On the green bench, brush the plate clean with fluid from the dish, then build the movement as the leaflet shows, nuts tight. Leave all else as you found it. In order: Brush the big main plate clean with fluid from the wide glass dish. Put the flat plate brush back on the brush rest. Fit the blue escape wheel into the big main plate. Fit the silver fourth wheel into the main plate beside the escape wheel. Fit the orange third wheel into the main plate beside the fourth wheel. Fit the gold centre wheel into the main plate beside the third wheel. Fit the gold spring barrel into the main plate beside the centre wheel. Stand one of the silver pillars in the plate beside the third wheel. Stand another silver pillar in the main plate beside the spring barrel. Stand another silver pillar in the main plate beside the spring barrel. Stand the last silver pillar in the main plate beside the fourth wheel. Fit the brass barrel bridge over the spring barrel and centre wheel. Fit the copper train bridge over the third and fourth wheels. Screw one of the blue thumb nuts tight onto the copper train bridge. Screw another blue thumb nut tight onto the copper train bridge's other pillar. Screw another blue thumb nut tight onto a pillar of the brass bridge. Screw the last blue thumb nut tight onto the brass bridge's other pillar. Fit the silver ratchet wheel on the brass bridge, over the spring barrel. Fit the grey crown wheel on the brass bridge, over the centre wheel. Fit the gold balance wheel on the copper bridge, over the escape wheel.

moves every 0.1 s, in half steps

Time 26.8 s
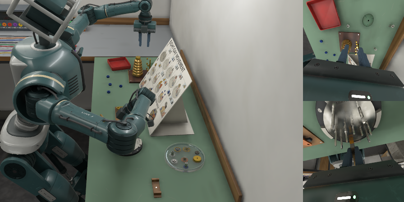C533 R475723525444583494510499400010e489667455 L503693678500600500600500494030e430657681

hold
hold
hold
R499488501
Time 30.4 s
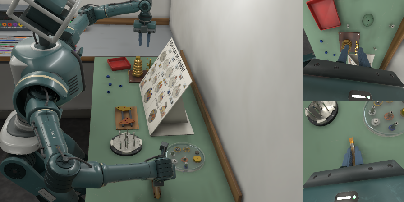C533 R517731480494577563600500510010e452671421 L503693678500600500600500494030e430657681

R500502500501500501514
hold
R500500500500500500500
hold
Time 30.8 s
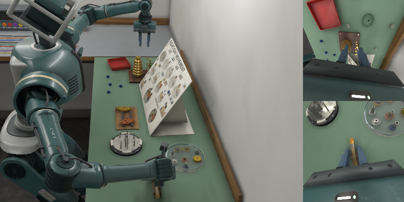C533 R517731480493577564600500510024e452671421 L503693678500600500600500494030e430657681

R500494500
R500482500
R500474500497500500500
R501474499494500500500
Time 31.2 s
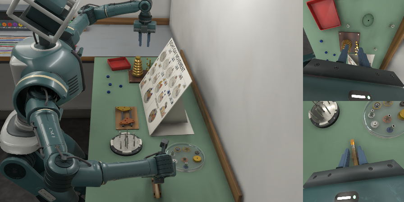C533 R517727480494578562600500510024e452670420 L503693678500600500600500494030e430657681

R500478497482500498500
R499484493463500496500
R500486489446500495500
R503486486437500493500
